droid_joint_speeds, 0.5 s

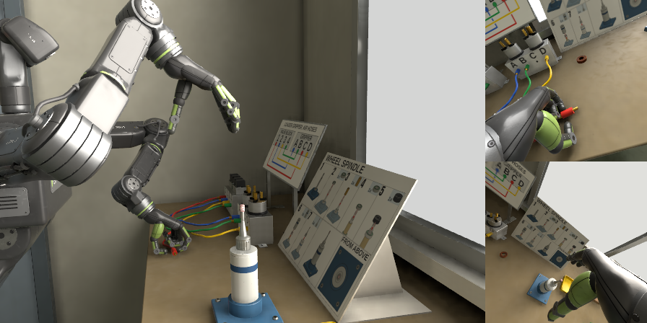R joints 99 56 -50 112 -99 111 -131, 430 -264 368, 0 0 -100, 100 0 0, 96, tips 15 -12 123, 21 106 124, 4 106 125, -13 107 122, -28 104 102. L joints 90 27 -126 133 -156 78 -42, 362 51 -5, 4 -24 -97, -99 -13 -1, 12, tips 18 -28 106, 17 -66 107, 6 -43 74, -10 -40 66, -21 -39 60. Torso joints 416. Base. Camera 352 -1050 418, 19 97 -15, 98 -20 -3

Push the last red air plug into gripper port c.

[0.00, 0.00, 0.00, 0.00, 0.00, 0.00, 0.00, 0.00, 0.000, 0.000, 0.000, 0.000, 0.000, 0.000, 0.000, 0.000, 0.000, 0.000, 0.000, 0.000, 0.000, 0.000, 0.000, 0.00, 0.00, 0.00, 0.00, 0.00, 0.00, 0.00, 0.94, 0.000, -0.009, 0.001, 0.003, 0.010, -0.001, 0.000, 0.000, 0.000, 0.000, 0.000, 0.000, 0.000, 0.000, 0.000, 0.000, 0.000, 0.000, 0.000]
